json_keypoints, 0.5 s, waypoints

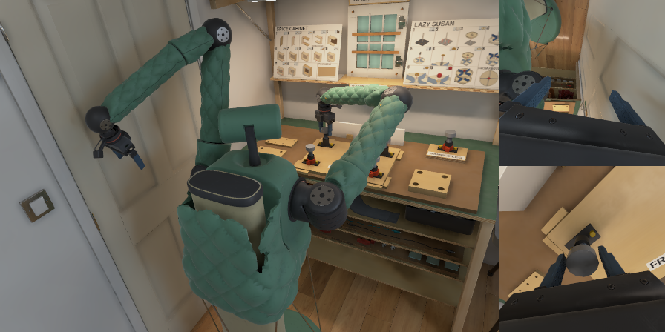R 855 61 123, 0 0 -100, -49 -87 0, 60. L -119 427 426, 32 12 -94, 6 99 15, 110. Base. Camera -765 -585 991, 69 51 -51, 52 -84 -14
{"right": {"points": [854.7, 61.1, 242.6, 874.3, 96.2, 122.6, 835.2, 26.1, 122.6]}, "left": {"points": [-158.1, 412.5, 538.7, -115.2, 490.8, 435.5, -123.1, 362.5, 416.6]}, "base": [0.0, 0.0, 0.000]}

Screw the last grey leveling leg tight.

{"right": {"points": [854.3, 60.1, 241.5, 832.5, 94.1, 121.6, 876.1, 26.7, 121.4]}, "left": {"points": [-158.0, 412.0, 538.5, -115.1, 490.4, 435.4, -123.0, 362.1, 416.4]}, "base": [-0.1, -0.1, 0.000]}
